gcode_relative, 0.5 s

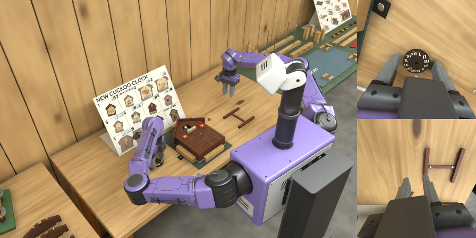R 628 -275 967, -1 0 -100, -95 -31 1, 29. L 535 232 866, 0 1 -100, -48 88 1, 73. Base. Camera -460 726 2031, 65 -41 -64, -57 -82 -5

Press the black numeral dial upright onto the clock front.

T2 G91 G1 X-0.2 Y-0.2 Z-0.3 A0.0 B0.0 C0.0 S32.7
